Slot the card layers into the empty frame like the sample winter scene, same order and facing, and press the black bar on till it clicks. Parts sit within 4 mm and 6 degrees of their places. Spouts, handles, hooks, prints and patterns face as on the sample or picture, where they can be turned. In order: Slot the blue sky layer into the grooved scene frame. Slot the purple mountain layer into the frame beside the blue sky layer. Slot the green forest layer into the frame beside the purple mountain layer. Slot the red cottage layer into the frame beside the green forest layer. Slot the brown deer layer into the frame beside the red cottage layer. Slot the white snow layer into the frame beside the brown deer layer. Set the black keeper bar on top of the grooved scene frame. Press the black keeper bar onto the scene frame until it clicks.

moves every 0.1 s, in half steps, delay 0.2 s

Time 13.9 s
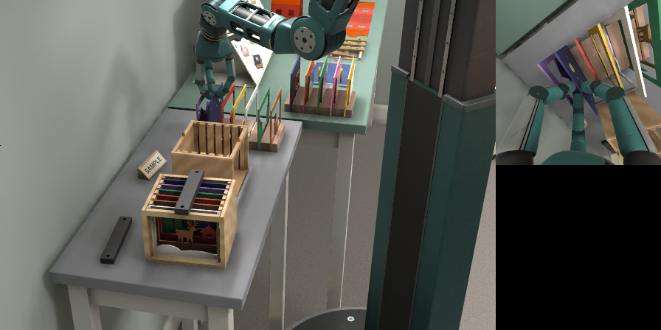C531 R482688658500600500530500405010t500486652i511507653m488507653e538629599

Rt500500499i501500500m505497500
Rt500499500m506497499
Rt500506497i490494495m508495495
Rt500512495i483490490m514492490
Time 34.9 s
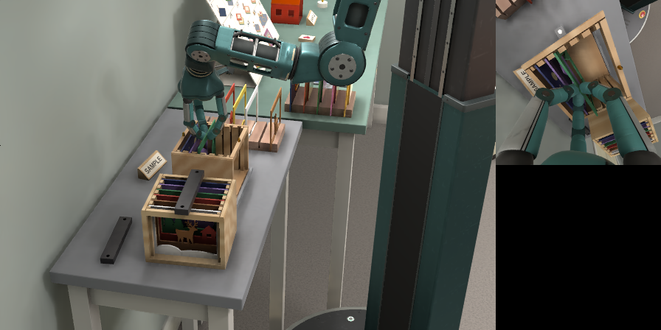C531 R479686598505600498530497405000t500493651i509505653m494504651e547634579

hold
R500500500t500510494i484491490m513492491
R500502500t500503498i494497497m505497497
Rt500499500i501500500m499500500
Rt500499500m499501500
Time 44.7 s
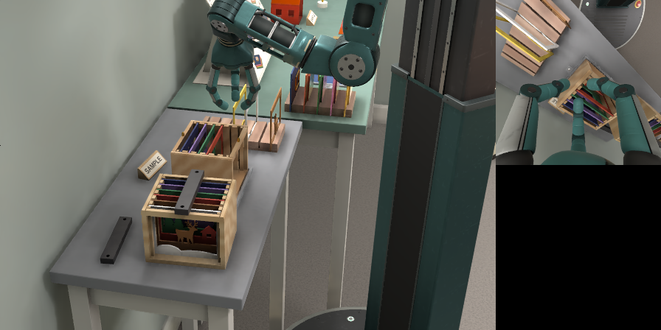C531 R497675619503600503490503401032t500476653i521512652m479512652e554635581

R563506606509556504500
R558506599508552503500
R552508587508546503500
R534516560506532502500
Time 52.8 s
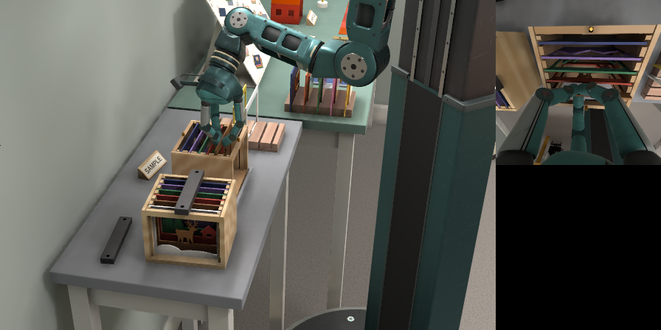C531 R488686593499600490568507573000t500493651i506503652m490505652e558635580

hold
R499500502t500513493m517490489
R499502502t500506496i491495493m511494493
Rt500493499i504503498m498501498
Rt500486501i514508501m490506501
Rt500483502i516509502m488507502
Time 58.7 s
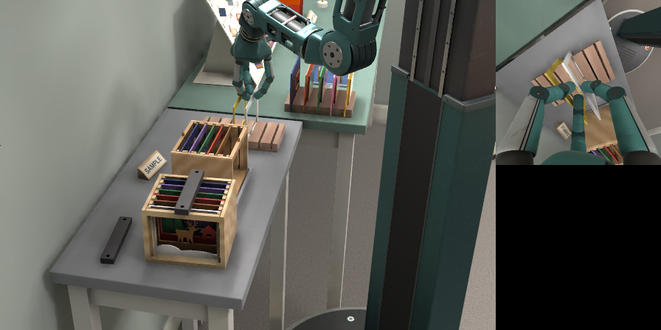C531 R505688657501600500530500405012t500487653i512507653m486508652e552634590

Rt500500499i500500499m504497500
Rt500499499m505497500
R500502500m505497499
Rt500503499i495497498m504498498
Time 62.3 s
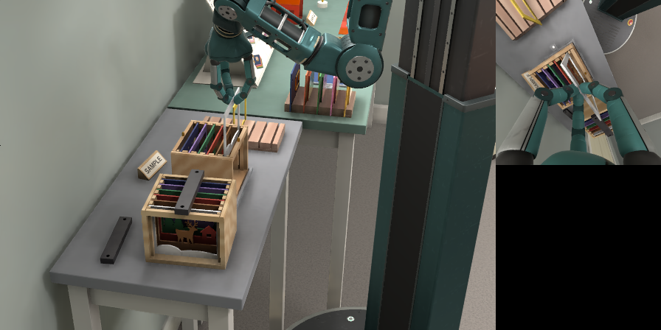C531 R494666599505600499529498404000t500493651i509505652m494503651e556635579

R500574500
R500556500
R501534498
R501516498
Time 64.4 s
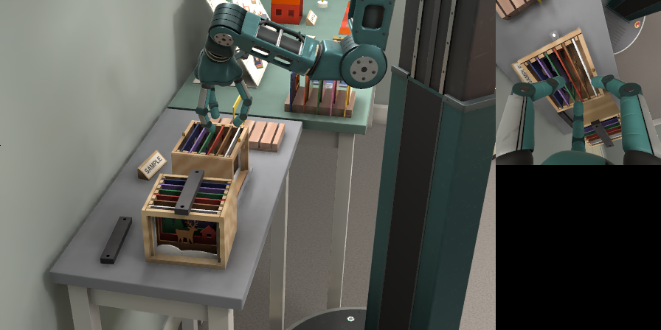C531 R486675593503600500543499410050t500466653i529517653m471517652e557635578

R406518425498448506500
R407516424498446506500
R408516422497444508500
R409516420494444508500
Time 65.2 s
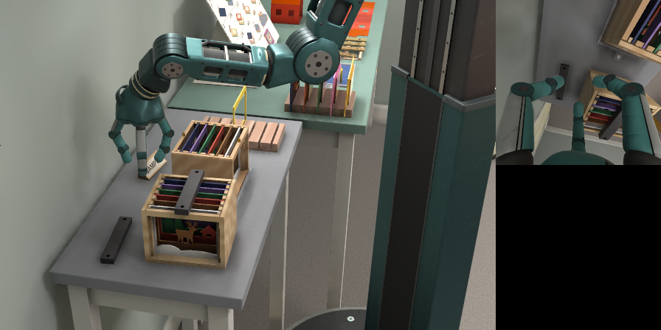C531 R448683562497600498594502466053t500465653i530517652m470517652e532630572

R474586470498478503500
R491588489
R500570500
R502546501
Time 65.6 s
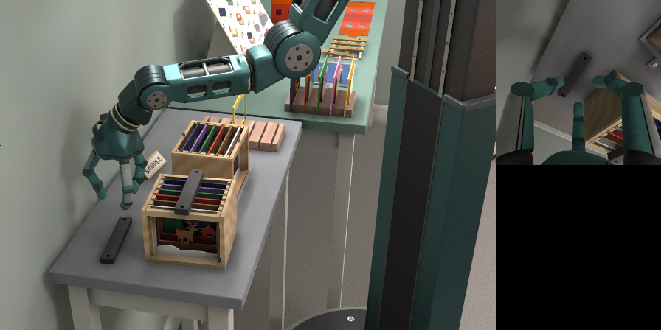C531 R440697552496600496599504489053t500465653i530517652m470517652e523625568

R502528501
R502518501
R502510501499500502500
hold
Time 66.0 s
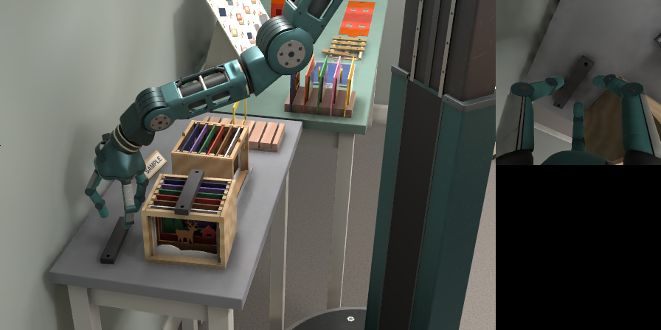C531 R440706552495600495599504489053t500465653i530517652m470517652e519623567

hold
hold
R501508503
R499518504501500498500
R498530506
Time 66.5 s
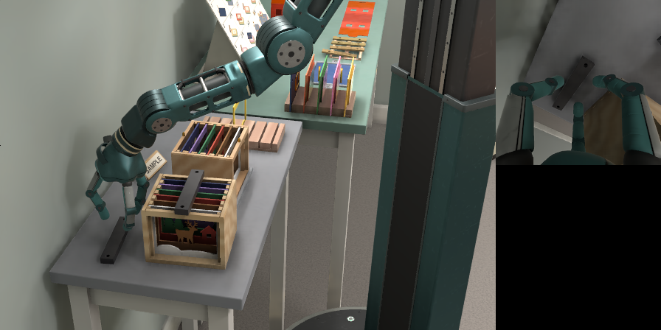C531 R440707552495600495599505489053t500465653i530517652m470517652e519623568

R497536505
R498532503
R499522502
hold
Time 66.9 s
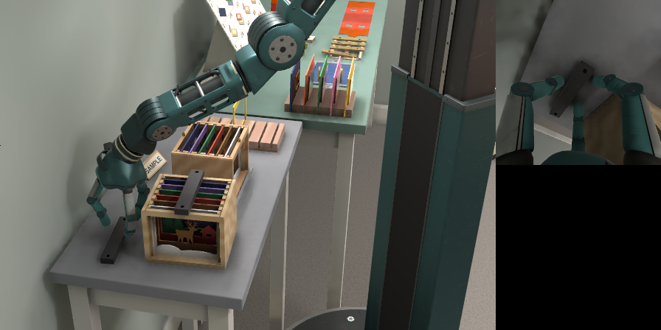C531 R440712553495600496599504489053t500465653i530517652m470517652e514620567

R503504499
hold
R501504498
Ri501501501
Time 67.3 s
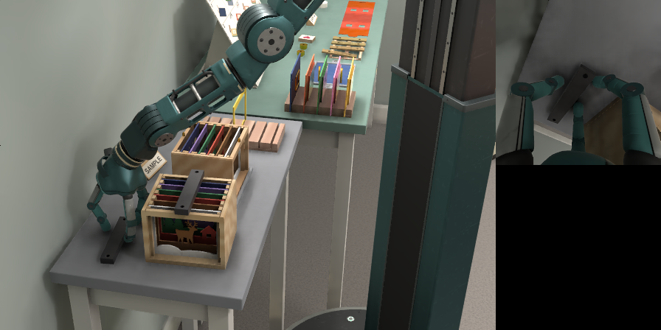C531 R439714553495600496599504489052t500465653i530517652m470517652e510617566

hold
Rt500503500i499500501m502499500
Rt500505500i497498501m504498500
Rt500505500
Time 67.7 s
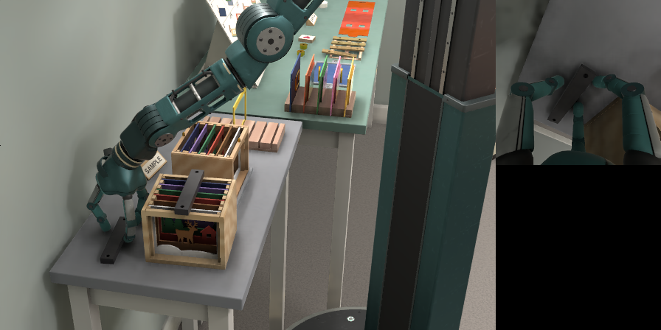C531 R439714553495600496599504489053t500465653i530517652m470517652e510617566

Rt500505500i497498501m504498500
Rt500505500i496498500m504498500
Rt500505500i496498500m504498500
Rt500505500i496498500m504498500
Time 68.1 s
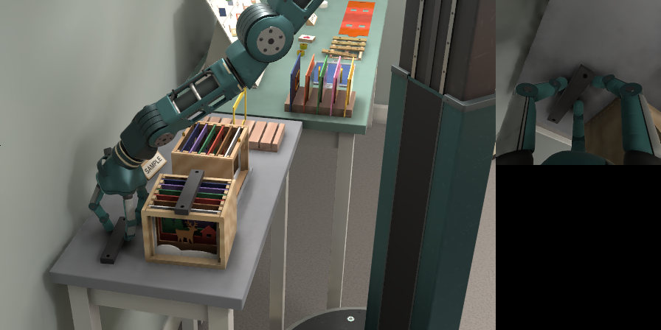C531 R439714553495600496599504489044t500471653i529517652m474515652e510617566

Rt500500499i496498500m499500500
Rt500500499i496498500
hold
Ri496498500
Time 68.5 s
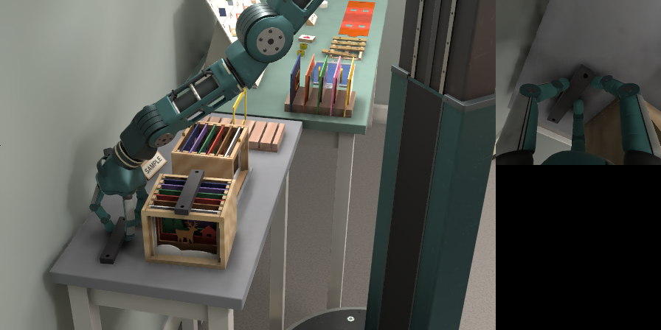C531 R439714553495600496599504489040t500474653i526515652m476514653e510617566

Rt500500501
Ri496498500
hold
Rt500504498m504498499
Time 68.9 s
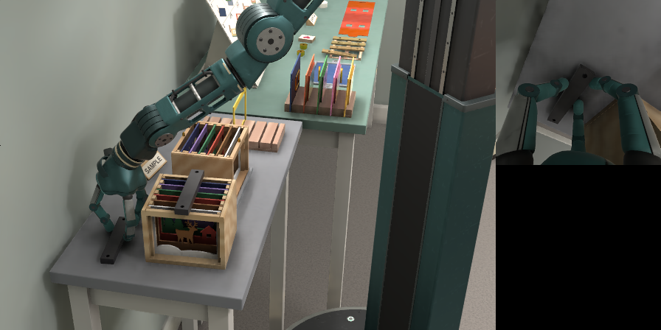C531 R439715553495600496599504489039t500473653i524514652m475514652e510617566

Rt500508497i495497498m508496497
R502502501t500507497
R500488500t500507498i495497498
R500470500m504498499
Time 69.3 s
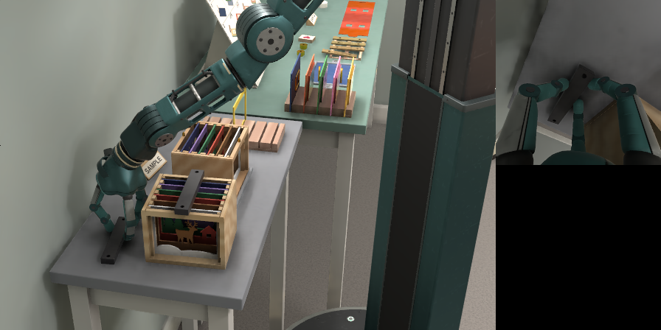C531 R439715553495600496599504489035t500474653i522513652m478513652e510617566

R500442500500502500500i496497499
R503422499i496497499
R512414511499512497500
R526416533501530496500
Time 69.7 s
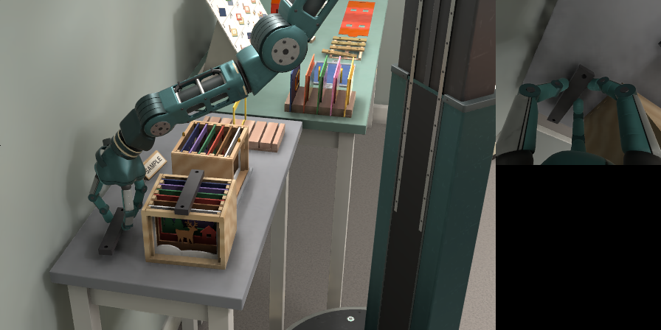C531 R439707553495600496599504488034t500474653i521512651m478513651e517622567

R538424551501550496500i497496498m503497499
R546436561501562496500i497496498m503497499
R553448564502568497500i497496498m503497499
R561454564503570499500i497496499m503497499
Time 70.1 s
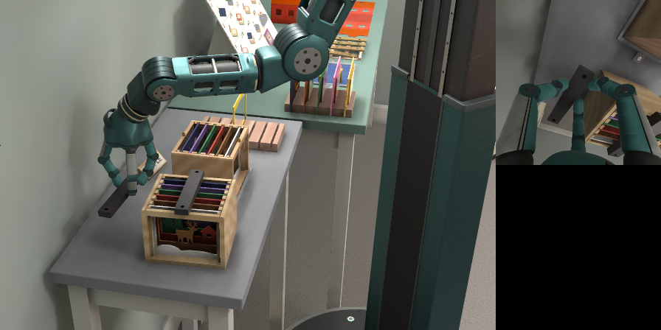C531 R445690560497600497593502464034t500474653i521512651m478513652e527628570

R565460561503570499500i498496499m502497499
R568468559503570499500i498496499m502497499
R574478558501570498500i498495499m502497499
R578486559502570501500i498495499m502497499
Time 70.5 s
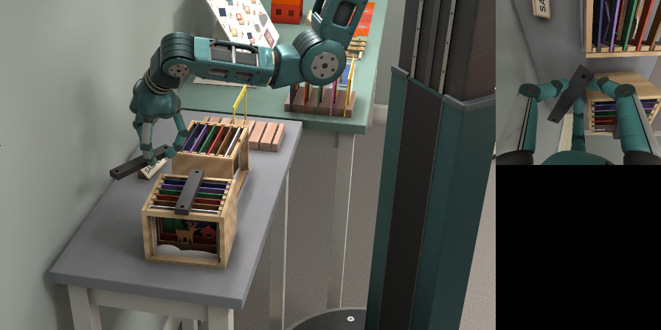C531 R458681573496600499566502425034t500474653i521512651m478513652e535631573

R580488557502570501500i498495499m502497499
R581490556502570501500i498495498m502497499
R577492553502568501500i498495498m502497499
R574496551504564501500t500507497i498495498m501497499
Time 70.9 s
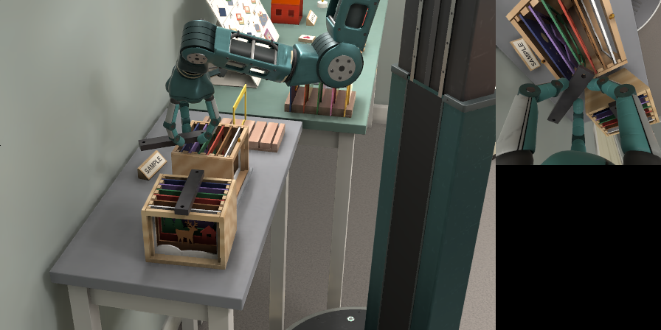C531 R474678584495600501523502403034t500474653i521512652m478513652e544634576

R559502541504550501500i498495499m501497499
R536512525503532499500i499495499m501497499
R516518511500516500500i498495499m501496499
R505518503i498495499m501496499
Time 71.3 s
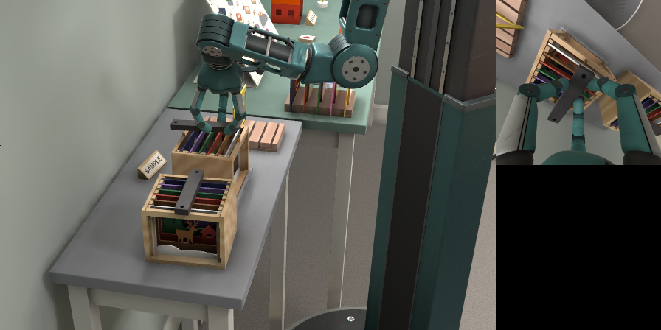C531 R488678594495600504483503401034t500474652i521512651m478513652e552635578

R502512501i498495499m501496499
R500504500501500498500i498495499m501496500
Ri498495499m501496500
Ri498495499m501496499
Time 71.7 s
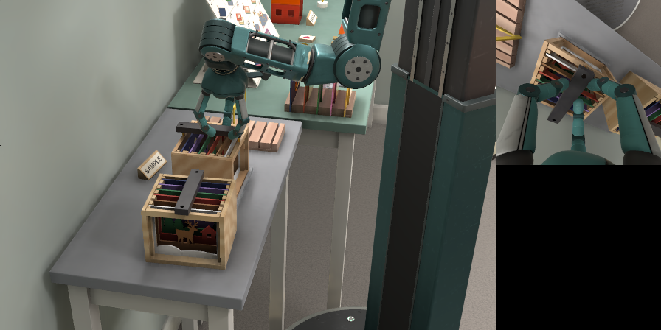C531 R490681594495600504479503402034t500474652i521512652m478513652e554635578

Ri498495499m501496499
R501502498501502503500i498495499m501496499
R504504498499504504500i498495499m501496499
R505506496i498495499m501496499
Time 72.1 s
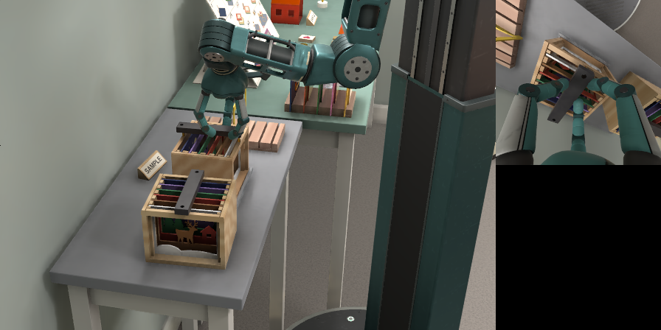C531 R490680594496600505479504402034t500474652i521512652m478513652e553635578

R503504499501502503500i498495499m501496499
R500506500i498495499m501496499
R500510500i498495498m501496499
R500512500i498495498m501496499
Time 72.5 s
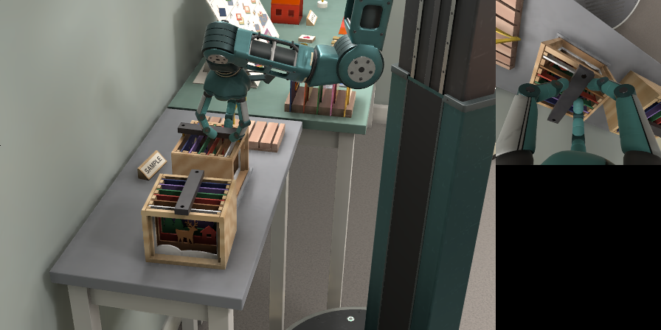C531 R490682594493600505476503403034t500474652i521512652m478513652e555635578

R500512500i498495498m501496499
R500508500i498495499m501496499
Ri498495499m501496499
Ri498495499m501496499
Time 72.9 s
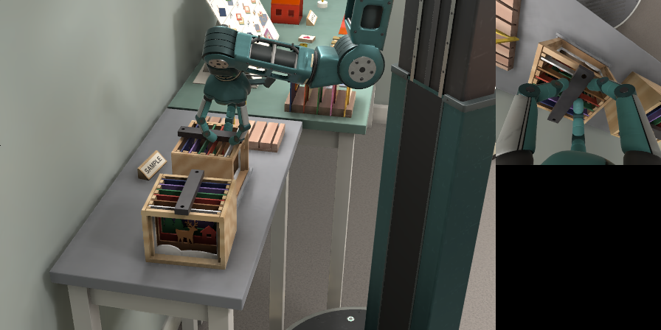C531 R490684594493600505476503403034t500474652i521512651m478513652e555635578

Ri498495499m500496499
Ri498495499m500496499
Ri498495499m500496499
R500500500t500503499i499498499m500498500
R500502500t500499500i500500499m500500501
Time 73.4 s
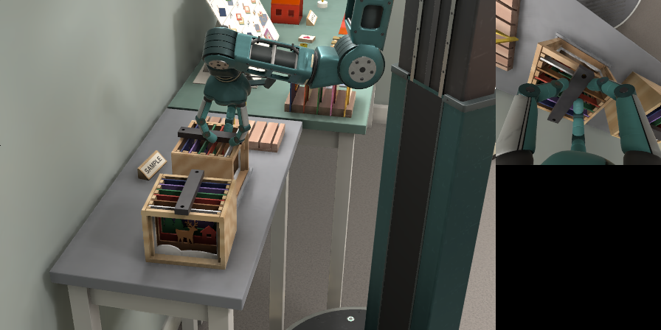C531 R490684594493600505476503403034t500474652i521512652m478513652e555635578

Ri501501500m499501500
Rt500499500i502501500m498501500
Rt500498500i502501501m498501500
Rt500497500i503502500m497502500
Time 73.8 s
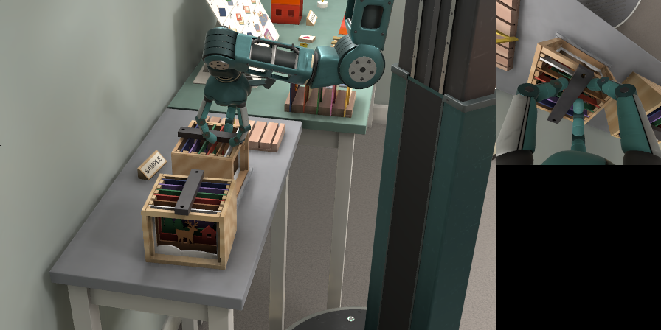C531 R490684594493600505476503403036t500472653i522513651m478513652e555635578

R500494500t500495500i506503501m495503500
R500482500
R490474510498500496500
R476476527495498494500i502501500
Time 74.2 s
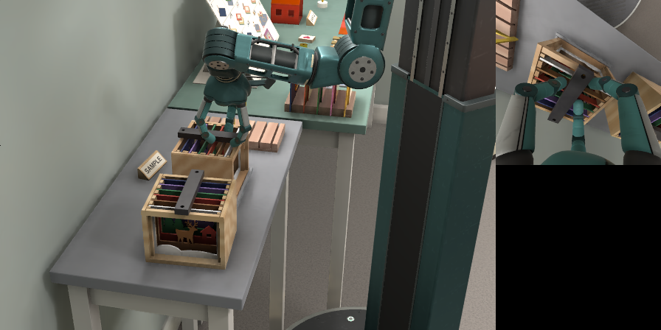C531 R490684594493600505477503403043t500469653i525514652m474515652e555635578

R467486538494498491500
R467500538494498491500
R476510527495498494500
R489516512498500496500
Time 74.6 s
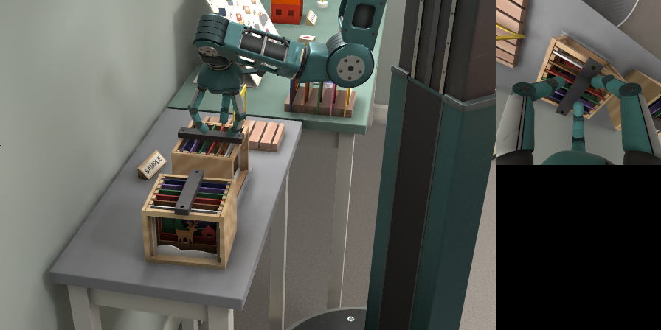C531 R487680598497600502478501403050t500466653i529516652m472516652e549634579

R499518502
R501518498
R503522499m499501501
R500524500i500500501
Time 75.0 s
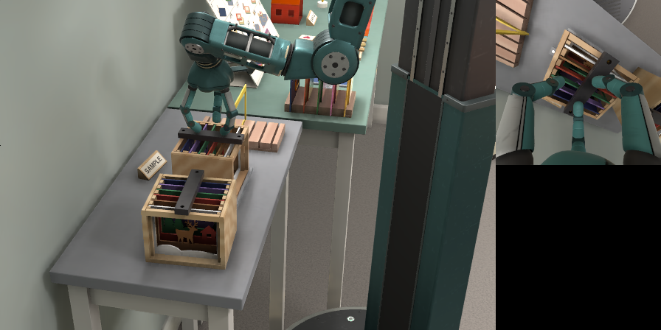C531 R483681602500600500478500402050t500466653i529517652m472516652e544634580

R500524500
Ri500500502
Rm498501503
Ri500500503
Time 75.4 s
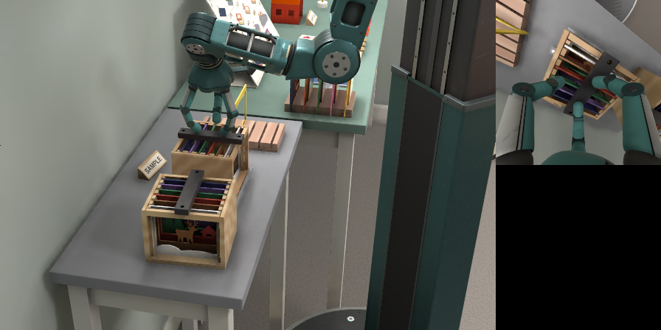C531 R483682602500600499478499402050t500466653i529517651m472516651e544633580

Rt500499500i501500503m497502503
R503516499t500493500i506504503m491505503
R501504498t500488500i513508503m484509502
R502492501t500484500i521512502m476514501
R502478501503500499500t500483500i529516500m469518499
R505454511508500506500t500487500m480512498
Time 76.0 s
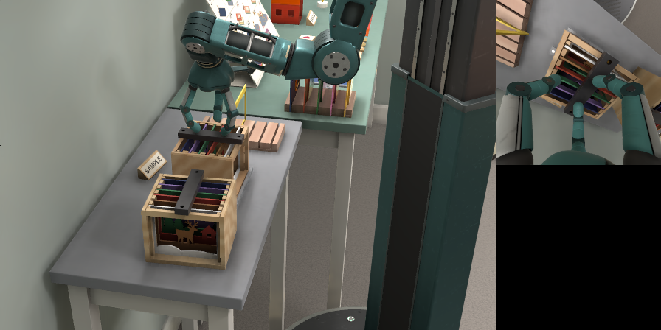C531 R483681602500600499478499402064t500458653i534519653m466520653e544634580

R509430523515498510500i505503498m496502499
R512416532519498511500i497498499m505497500
R511414537521500512500i495497500
R507428532518500510500i497498500m504498500
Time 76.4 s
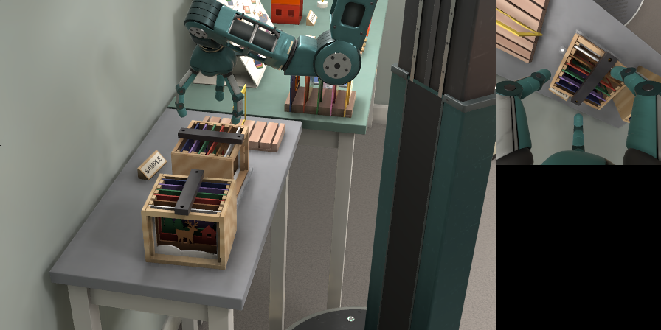C531 R484670605496600506479505402107t500443653i555532653m444532652e545634580

R504448522512500508500
R502472511507500505500
hold
R500498500
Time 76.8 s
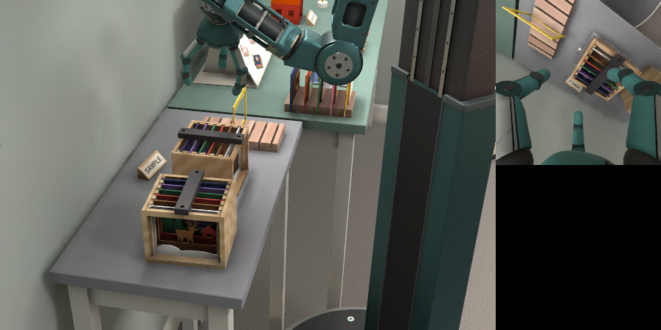C531 R486657611489598517478514403101t500442653i551529652m449530652e546634580

hold
hold
hold
hold
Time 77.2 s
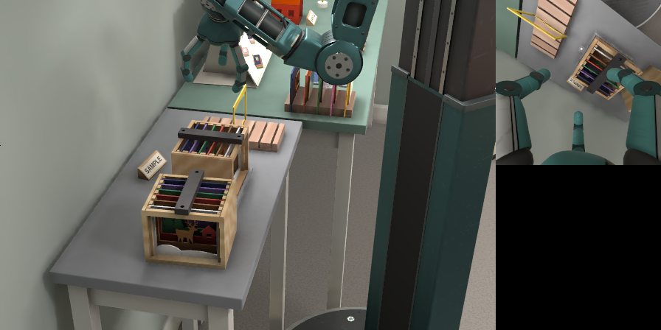C531 R486656612489598517478515404101t500442653i551529652m449530652e546634580

hold
hold
hold
hold
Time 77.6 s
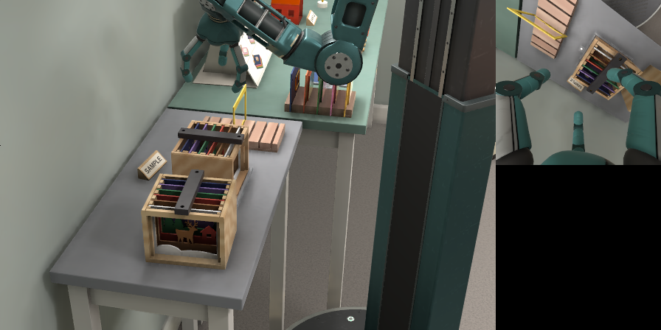C531 R486656612489598517478515404101t500442653i551529652m449530652e546634580

hold
hold
hold
hold
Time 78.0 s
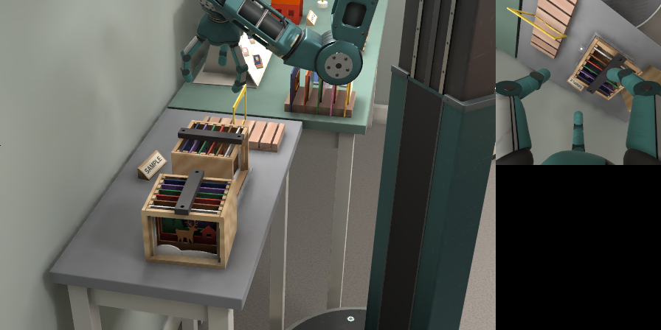C531 R486656612489598517478515404101t500442653i551529652m449530652e546634580

done
